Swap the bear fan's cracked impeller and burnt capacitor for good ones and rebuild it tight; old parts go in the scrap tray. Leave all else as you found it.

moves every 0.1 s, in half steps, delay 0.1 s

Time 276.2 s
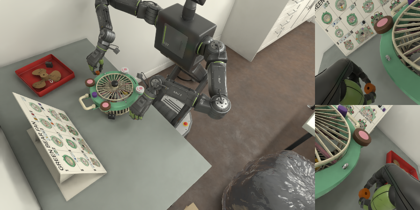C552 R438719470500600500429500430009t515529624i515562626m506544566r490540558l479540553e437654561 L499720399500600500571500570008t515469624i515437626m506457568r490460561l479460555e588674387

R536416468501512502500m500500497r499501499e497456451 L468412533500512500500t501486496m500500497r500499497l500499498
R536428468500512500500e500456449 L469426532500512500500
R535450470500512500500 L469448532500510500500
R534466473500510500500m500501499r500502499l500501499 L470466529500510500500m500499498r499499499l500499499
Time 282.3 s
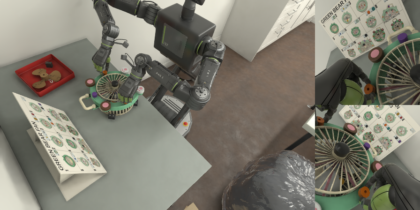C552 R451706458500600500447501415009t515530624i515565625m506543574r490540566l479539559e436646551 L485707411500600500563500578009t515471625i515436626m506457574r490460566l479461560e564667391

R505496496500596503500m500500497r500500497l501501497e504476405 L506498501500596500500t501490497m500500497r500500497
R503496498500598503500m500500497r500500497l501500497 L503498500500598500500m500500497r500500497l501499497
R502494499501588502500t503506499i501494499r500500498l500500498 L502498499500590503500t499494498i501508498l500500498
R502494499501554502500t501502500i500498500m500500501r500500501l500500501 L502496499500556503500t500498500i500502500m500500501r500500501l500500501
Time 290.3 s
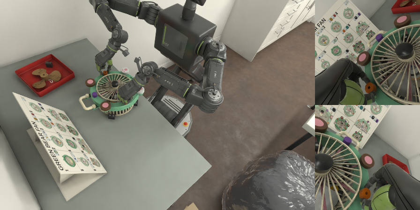C552 R452707457500600500412500453009t512530624i515563626m507544571r490540563l479539557e436643537 L486707410501600500594499535008t517469624i515435625m507457567r490460559l479460554e576664387

R502496499501556502500t501503499i500498499m500499500r500501500 L501496502501556504500t499498500i500502500m500500501r500500501l500500501
R503496500501516502500t500499500i500501500m500500502r500500502l500500501 L501496502501516502500t500501500i500499500
R501496502500470500500t501497500i500503500 L501498502500470500500t500501500i500498500
R500496503502432499500t501496500i500503500 L501498504500432500500
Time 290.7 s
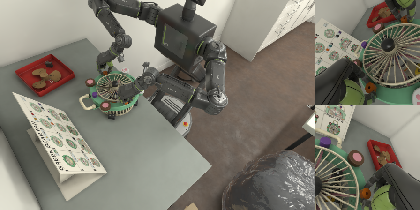C552 R452707457500600500402500480011t511528624i515565626m507544571r490540563l479539556e437642525 L486707410500600500600500507010t517470624i515434625m507457567r490460560l479460554e581666386

R501498504500414497500 L501498504500412500500
R501500504499408498500t503504500i500496500m500500503r500500503l500500503e494518595 L500498503500406500500t498497500i500499500m499500507r500500506l500501505
R500500503499404498500i500495500 L500500500500406500500t498496500
R501498502499410498500i500494500 L501498502500412500500t499496500
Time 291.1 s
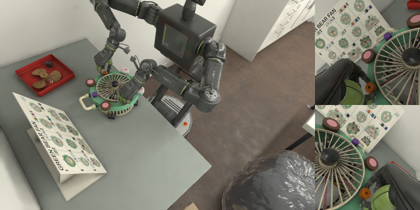C552 R452706457499600501434500425012t514528624i515565626m507544573r490540565l479539559e435645542 L486707410500600500575500566010t516470624i515432625m506457571r490460563l479461557e573665388

R503498500499468498500t501500500i500497499 L501498502499468498500t500497499i500503500e468492511
R502498499500544500500t499504499i501493498m500500499r500500499l500500499e498490466 L500500500499542498500t501493498i501507499m500499498r500500498l501499498
R504498499500586500500t499508498i501490497m500500497r500500497l500500497 L505498496500584500500t501492497i501508498m500500497r500500497
R505498496500596503500l501500497e503474408 L506498495500596500500t501492498i501507499m500500497l501499497
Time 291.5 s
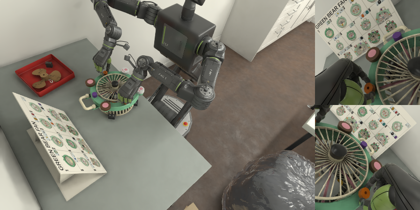C552 R452706457500600501436501423010t514529624i515563626m507544574r490540566l479539559e435646547 L485707411500600500573500569008t515469624i516434625m506456572r490460565l479461558e568664390

R503498500500594503500t501509498m500500497r500500497 L504498499500596500500t499492498m500500497r500500497l500500498
R501496502500592503500t503508498i501492498l501500498 L503496500500592500500t498493499l500500498
R503496500501564502500t502504499i501497499m500500499l500500499 L502496499500564503500t499497499i500503499m500500499r500500499l501500500
Rt500499500i500501500m500500501r500500501l499500501 Lt500501500i500500499m500500502r500500502l500500501
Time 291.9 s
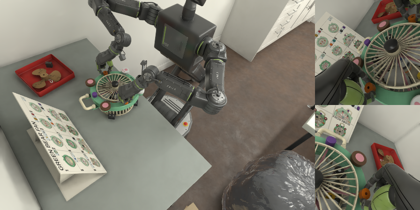C552 R452707457500600499402500479009t513529624i515563626m507544570r490540562l479539556e437643528 L486707410501600500600499509008t516468624i516434625m506456569r490460561l479460555e580665387

R501496502500478500500t500497500i500502500e500496516 L501498502501478502500t500501500i500498500r500500502
R501498502502436499500t500496500i499503500l500500501 L501498502502438499500l500500501
R500500503500414497500 L501498504502416499500
R500500503500406497500t503502501i500499500m499499503r500500503l501500502e492518596 L498500504500408500500t499499500m500500503r500500503l500500502
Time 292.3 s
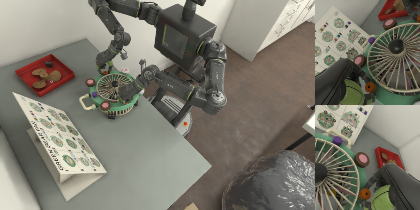C552 R452706457500600501411500455014t512525624i515565626m507544572r490540563l478539557e436642531 L486707410500600500595499532010t516470625i516432625m506456571r491460563l479460557e580665387

R501500504499406498500t503506501i501494500 L500500503499406498500t498495500i499500500l500501503
R502498503499406498500t502506500 L501498502499406498500t499497499i499502499e422492524
R501498502499454498500t501507500i500498500 L500498500500454500500t500494498i500506499m500500499r499500499l500500499
R502498499499530498500t500504499i501493498 L500498500500530500500t501492497i501509498m500500497r500500497l501500497
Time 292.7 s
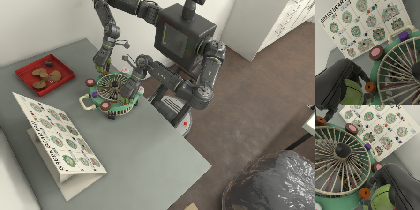C552 R452706457499600501456500410010t515529625i515564626m506543574r490540566l479539559e435646549 L485707411499600500555500583009t514468625i515432625m506457574r491460566l479461559e566664390

R503498498500580500500t500509497i502489496m500500497r500500497l500500498 L506502498499580498500i501507499m500500497r500500497
R505498496500594503500i501488496e504480412 L506500498500594500500m500500497r500500497l501499497
R503496498500596503500t502510497i501490497m500500497r500500497l501500497 L504498499500596500500m500500497r500500497l501500497e558502487
R502494499500594503500t504510498m500500497r500500497 L503498500498594501500m500500497r500500497l500500498
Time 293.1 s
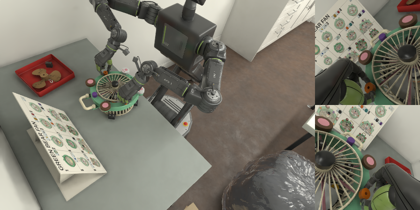C552 R452707457500600500415500447009t512529624i515562625m506543572r490540564l479539557e435644539 L486707410501600500591499542007t516468624i515434625m506457570r490460562l479460556e575665388

R502494499500570503500t502505499i501495499m500500499r500500499l500500499 L502498499500570503500t500496499i501504499m500500499r500500499
R502496499501532502500t500501500i501500500m500500501r500500501l499500501 L500498500501532502500t500501500i500501500m500500502r500500502l500500501
R502496499500486500500t500498500i500502500 L501498502501488502500t500502500i500498500r500500502
R503496500502444499500t501496500i500504500 L501500502500446500500
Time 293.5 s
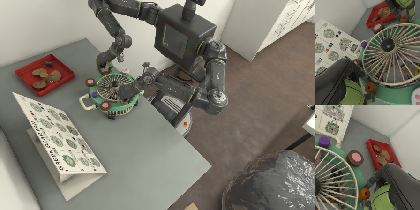C552 R452707457500600500402500483010t511528625i516563626m506543571r490540563l478539556e437642525 L486707410500600500600500505009t517469624i515433625m506457569r491460561l479461555e581666386

R501498504502418499500e489508583 L500500503500418500500l500500501
R501500504499410498500i500503500m500500501r500500501l501500501 L499498506500410500500
R500500503499406498500t503507500i500494500m500500503r500500503l501500503 L501498504500408500500t499501500i500504500m500500504r499499504l500500504e430486518
R501500502500406497500i500494500 L500498503500406500500i499500500
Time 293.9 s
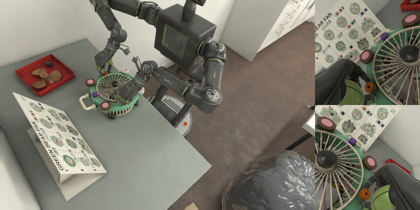C552 R452707457500600500429500430015t512524624i516566626m506544572r490540564l479539558e435644540 L486707410500600500580500560011t516470624i515431625m506457570r491460562l479461556e575665388

R501498502499442498500i500494500 L500498500499440498500t499496499i500504499m500500502r500500502l500500502
R501496502497514500500t500503499i500495498e501494494 L503498500499514498500t500492498i501507498m500500497r500500497l500500498
R504498499500572500500t499507498i501491497m500500498r500501498l500500498 L506498498499572498500t500492498i501508498r500500497l501500497
R505496496501594502500t499509497i501489496m500500497r500500497 L507498497500594500500m500500497r500500497
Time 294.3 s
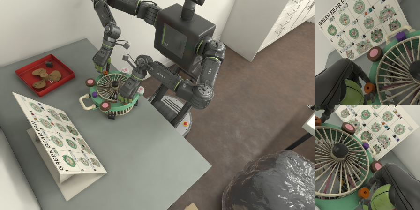C552 R452707457500600500442500419010t515528625i516563626m506544575r490540566l479539560e435646549 L485707411500600500568500573008t516468624i515434625m507457571r490460564l478461558e567663390

R503496498500594503500i501490497m500500497r500500497l501500497e506478405 L504498499500596500500m500500497r500500497l501499498
R502496499500592503500t502510497m500500497r500500497 L503496500500594500500m500500497l501499498
R500494500500578503500t502506499i501494499m500500499r500500499l500500499 L503496500501578502500t499496499i501504499m500500499r500500499l500500499
R502494499501540502500t501501500i500499500m500500501r500500501l500500501 L502496499501540504500t500499500i500501500m500500502r500500501l500501501
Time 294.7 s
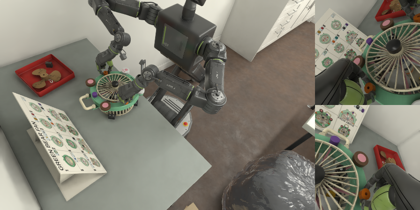C552 R452707457500600500403500474010t512528624i515561625m506544571r490540562l479540557e437642530 L486707410501600500599499513008t516468624i515434625m507457568r490460561l479460555e580665387

R502494499500496500500t501499500i500502500 L501496502500498503500t500501500i500499500r500500502e504496499
R501496502502452499500t501497500i500504500l500500501 L501498502500454500500e484486502
R501498504500422497500t501497500i500504500e492506576 L500498503502422499500
R501500504500410497500 L501498504502410499500
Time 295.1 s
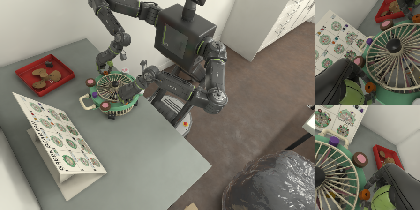C552 R452707457500600501408500461014t512525624i516564626m506544572r490540564l479539558e437642529 L486708410500600500597500526010t517470624i515433625m507457570r490460562l479461556e581664387

R501500502499406498500t503507500i500494500m500500502r500500502l500500502 L500498503500406500500t499501500i500499500m500500504r500500504l500500504
R501500502499404498500i500494500 L501500502499404498500t499497499i500504499r500500503l500500503
R501498502499426498500i500493500e503514562 L501498502499428498500t500493499i501508499m500499499r500499499l500499499
R501498502499498498500t500504499i501495498 L501498502500498500500m500500497r500500497l501500497
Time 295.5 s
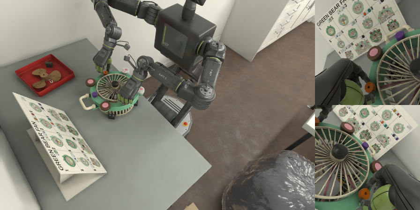C552 R452706457499600501452500412011t515527625i515563626m506544574r490540566l479539559e435647548 L486707410500600500559500581009t515469623i515433625m507457573r490460565l479461559e568663390

R503498500500564500500t499508498i502491497m500500498r500500498l500500498 L503498500500564500500m500500497r500500497l501499497
R506498498500592503500t499509497i502490496m500500497r500500497l501500497e501478418 L506498498500592500500t501493498i501507498m500500497r500500497l501499498e573502480
R503496498500596503500t500510498i501489497m500500497 L504498499500596500500m500500497l500500498
R502496499500594503500t503510498m500500497r500500497l501501497 L503498500498594501500t499493498m500500497r500500497l500500498
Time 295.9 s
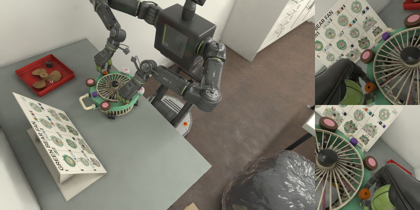C552 R452707457500600500419500441010t512528624i516562626m506544572r490540563l479539557e435644541 L486707410501600500588499548007t517468624i516434625m507456569r490460561l479460555e574663388

R502496499500584503500t504510498m500500497r500500497e514486409 L501498502500584503500i501508498m500500497l500500498
R504496499501550502500m500500497l500500498 L501496502501550502500m500500497r500499497l500499498
Rm500500497r500500497l500500498 L501496502501516502500
Lm500499498l500499498
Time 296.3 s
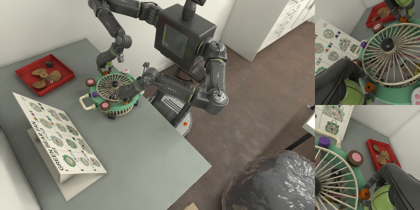C552 R452707457500600500401500485010t512528624i515562626m506544568r491540560l479540555e438642525 L486707410500600500600500502008t516468624i515434625m507456565r490459558l479459553e581665386

Rt505511498m500500497r499501497l500501498 Lr499499499
Rt503507498i501493498m500500498r500500499l500500499 Lt500495499i501505499
R503496500500498500500t500502500i500498500m500500501r500500501l500500501 L501498502t500499500i500501500m500501501r500500501l500500501
R503496500500488500500t500498500i500501500 L500498500500490500500t500501500i500499500r501501501
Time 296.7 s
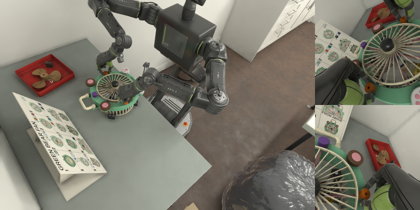C552 R452707457500600500401500485010t512528624i515562626m507544566r490540558l479541553e438642524 L486707410500600500600500502009t516468624i515434625m507455563r490458557l478459551e582665386

R503496500499458498500t500496500i500503500 L501498502500458500500t500501500i500499500
R503498500500426497500t500495500i500506499m500500501 L501500502500426500500
R500500503500410497500t502498500i500506499m500499503r500500502l500499502e490516593 L500498503500410500500e453488512
R500500503499406498500t503508500i500493500m500499507r500500507l500499506 L500498503500406500500t500501500i500499500m499500510r499501508l501502507
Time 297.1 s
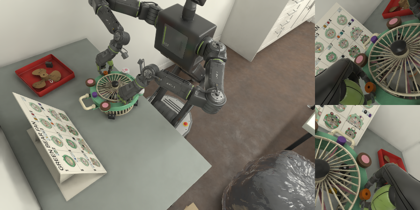C552 R452707457500600501414500449017t512524625i515567626m507544568r491540559l479540554e436643532 L486708410500600500592500539011t515470624i515432625m507457564r491459558l478459552e579664387

R501498504498406497500t503508500i500495500 L501498502499406498500t500496499i500504499m499500509
R501498502498420497500t501507500i500493500e504516566 L501498502499418498500t500492498i501508498m500499504r499499503l500501503
R500498500499484498500t500503499i501494498 L502498499499484498500m500500497r500500497l500500498
R503498500500554500500t500507498i502490497m500500498r500500498l501500498 L503498498500556500500r500500497e546496484
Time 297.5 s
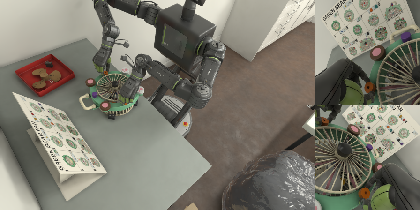C552 R452707457500600500457500410010t515528625i515564626m507543574r491540566l478539560e436647550 L485707411500600500554500584008t514468624i516433625m506457571r490459564l479461558e565663391

R506498498500590503500t500510497i502489497m500500497r500500497 L506498498500590500500t502494499m500500497r500500497l501499498
R506496498500596503500m500500497l501500497e504478405 L506498498500596500500m500500497r500500497l501499498
R504496499500596503500m500500497r500500497l501500497 L503498500500594500500t499494498m500500497l501499498
R502496499501588502500t503507498i501492497l500500498 L500498500501588502500t499495499i500505499m500500498r500500498l500500498
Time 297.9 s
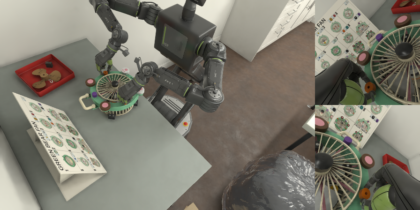C552 R452707457500600500412500452009t512529624i516562626m507544571r491540563l479540557e436644537 L486707410501600500594499535007t517468624i516434625m506457567r490460560l479460554e576663387

R502494499501556502500t501503499i500497499m500499500r499500500l500500501 L500496500500558503500t500498500i500502500m500500501r500499500l500500501
R502494499501516502500t501500500i500501500m500500502r500500502 L501496502500516503500t501500500i500499500m500500502r500500502
R503496500500470500500t501498500i500503500e496496527 L502498503501468502500
R501498502499432498500t501496500i500505500 L502500503502430499500r500500501
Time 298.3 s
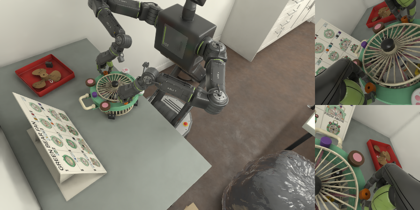C552 R452707457500600500402500480011t511527624i516563626m507543572r490540563l479540557e437643525 L486707410500600500600500507009t517469624i515433625m506457567r490460560l479460555e581664386

R500498503499414498500 L500498503500412500500
R501500504500408497500t503506500i500496500m499500502r499500502l500500502e492518596 L498498501500408500500t498501500i500499500m500500507r500500505l500501505
R502500503500406497500t503507500 L500498500500406500500t498497499i500503499m500500505r500500504l500501504
R501498502499410498500i500494500 L503498500499410498500t500493498i501507499m500499500r500499500l501500500e423490523
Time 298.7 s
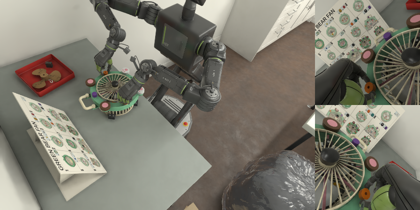C552 R452707457500600501434501425012t514527625i516565626m506543573r490540565l479539559e435645542 L485707410500600501576500565010t516469624i515431625m506457571r490460564l479461558e573663388

R500498500497468500500i500496499 L503498500499468498500m500500497r500500497
R500498500498542501500t500507498i501492497m500500498r500501499l500500499e499488470 L503498500499542498500t501494499m500500497r500500497
R506498498501584502500t499510497i501491497m500500497r500500497l500500497 L504498499500584500500m500500497r500500497l500500498
R505496496501596502500t500508498i501492498 L504498499501596502500t500494499i500506499m500500497l500500498
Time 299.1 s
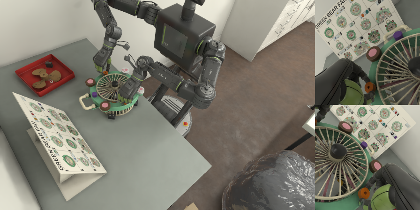C552 R452707457500600500437500423010t514528625i516563625m506544573r490540565l479540559e435646547 L485707410501600500573500568007t515467624i516433625m506457569r490460562l479460556e568662389

R502496499500594503500t502509498i501492498m500500497r500500497l501501497e510480400 L503498500501596502500t500494498m500500497r500500497l500500498e558504487
R503496500500592503500t503508498l501500498 L500498500500592500500t500494499m500500498
R503496500500564503500t501504499i500497499m500500499l501500500 L500498500500562503500t500497499i501503499m500500499r500500499
Rt500499500i500501500m500500502r500500502l500499501 Lt500501500i501499500m500500502r500500501l500500501
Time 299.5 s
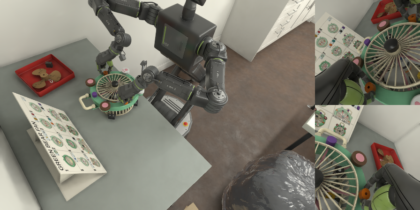C552 R452707457500600500402500479009t512529624i516563626m506544570r490540562l479540555e437642528 L485707410501600500600499508008t516468624i515434625m507457566r491460559l479460554e580663387

R503496500502476499500t501497500i500503500m500500502r500500502 L502498503500476500500i501497500m500500502e496514501
R501498502500434497500t501496500i500504500 L502498503502434499500i500498500r500500501
R500500503500412497500e487512592 L500498503500412500500
R500498503500406497500t503504500i500498500m500500503r500500503l500500503 L500498503500406500500t499500500m500500506r500500505l500501505
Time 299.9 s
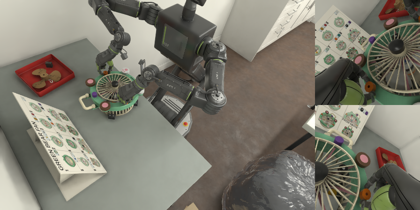C552 R452707457500600500411500454015t512525624i516566626m506544572r490540563l479539557e436643531 L486707410500600501594499534010t516469624i516431625m507457567r491460560l479460555e580665387

R500498503499404498500t503507500i500494500 L500498503500404500500m500500507r499500506
R500500503499408498500e502520580 L500498500499406498500t500495499i500505499m500499504r499500503l500500502
R501500502499462498500t501502500i500497500 L500498500497460500500t501493498i501507499m500500497r500500497l501500497
R503498500499536498500t500505499i500494498m500500499r500500499l501500500 L503498500497536500500m500500497r500500497l501499497
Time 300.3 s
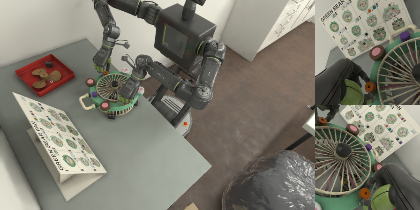C552 R452707457499600501457500410011t515528625i515563626m506544574r490540566l478539559e436647550 L485707411500600501554500584008t515468624i515432625m507457573r490460565l478461559e566665390

R504498499500582500500t500509497i501490496m500500497r500500497l501500497 L506498498500582500500t502493498m500500497r500500497l501499497
R503498498500594503500e503476411 L505498496500594500500t500494499i500506499m500500497r500500497l501499498
R504498499501594504500t502511497i502490497m500500497r500500497 L502498499500596500500m500500497l500500498
R503496500501592504500t503510498l500500498 L501498502500592500500l500500498
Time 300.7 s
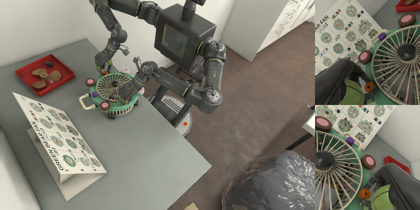C552 R452707457500600500415500448010t513528624i515562625m506544572r490540563l479539557e435644539 L486707410501600500592499540007t517467624i515433625m507457568r490460560l479460555e575666388

R503496500501568502500t502505499i501496499m500500499l500500499 L500498500500566503500t500497499i501502499l500500499
Rt500499500i499500500m500500501r500500501l500500501 Lt501500500i501499500m500500502r500500501l500500501
R502496499500484500500t500497500i499502500e500494510 L501498502501482502500t501500499
R500498500499440498500t501497500i500502500 L502498503502442499500i500499500
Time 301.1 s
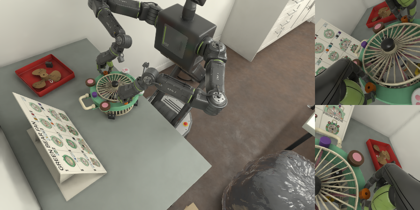C552 R452707457500600500402500482011t512527624i515563626m506544571r490540563l479539557e437643525 L485707410500600500600500505009t517469624i516433625m507457568r490460560l479460554e581667387

R501498504500416497500t501498500 L501498504502418499500
R501500504500408497500i500503500e492516593 L500498503500408500500e445488511
R501500502499406498500t502506500i500495500m500499502r500500503l500500502 L500498503497406500500t499499500i500502500m499500504r500500505l500501504
R501498502499404498500t502505500i500495500 L503498500499406498500t499495499i501507499m499500502r500499503l500500502
